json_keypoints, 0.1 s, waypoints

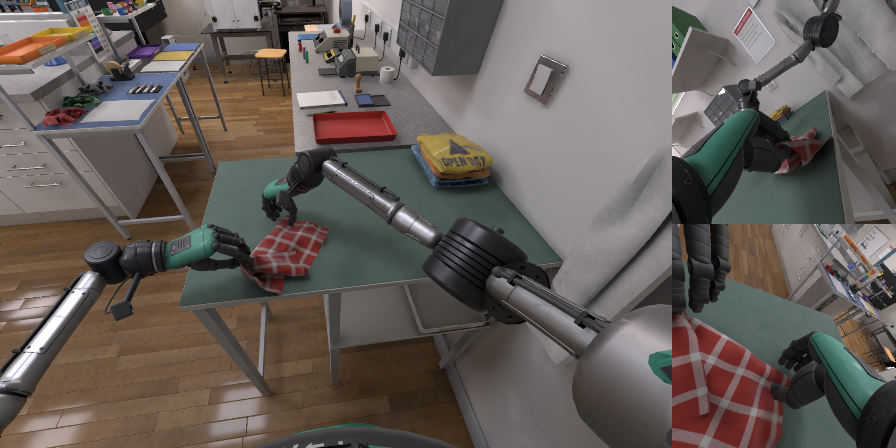R 596 56 927, 1 1 -100, 56 83 1, 32, tips 15 23 124, 21 70 125, 4 70 125, -13 72 121, -28 74 109. L 448 134 957, 14 -66 -74, -14 72 -67, 0, tips 16 -47 121, 22 -57 125, 4 -54 125, -13 -51 122, -27 -52 109. Base. Head -8 45. Camera 92 -11 1423, 68 -10 -73, -14 -99 0
{"right": {"points": [595.0, 55.0, 1047.1, 581.0, 34.2, 926.9, 610.2, 77.4, 927.3], "thumb": [15.3, 23.0, 123.9], "index": [20.8, 69.7, 125.1], "middle": [4.0, 70.5, 124.9], "ring": [-12.6, 72.4, 121.5], "little": [-28.0, 74.1, 109.4]}, "left": {"points": [431.2, 213.5, 1045.7, 446.3, 141.6, 950.3, 449.2, 127.1, 963.8], "thumb": [15.9, -47.5, 121.0], "index": [22.2, -57.0, 125.5], "middle": [4.0, -53.9, 124.6], "ring": [-12.8, -50.7, 121.9], "little": [-27.4, -52.4, 109.5]}, "base": [0.0, 0.0, 0.000], "head": [-0.140, 0.785]}

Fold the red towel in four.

{"right": {"points": [593.5, 52.5, 1033.8, 578.7, 31.2, 913.5, 609.8, 75.7, 914.0], "thumb": [15.5, 22.0, 124.7], "index": [20.8, 71.4, 125.8], "middle": [4.0, 71.4, 125.7], "ring": [-12.6, 72.3, 121.5], "little": [-27.9, 74.9, 109.4]}, "left": {"points": [431.2, 213.3, 1045.8, 446.3, 141.4, 950.4, 449.1, 126.9, 963.9], "thumb": [18.0, -65.0, 111.9], "index": [19.8, -43.0, 119.4], "middle": [4.6, -47.4, 121.2], "ring": [-12.9, -51.6, 122.0], "little": [-27.4, -53.3, 109.5]}, "base": [0.3, 0.1, 0.000], "head": [-0.149, 0.785]}
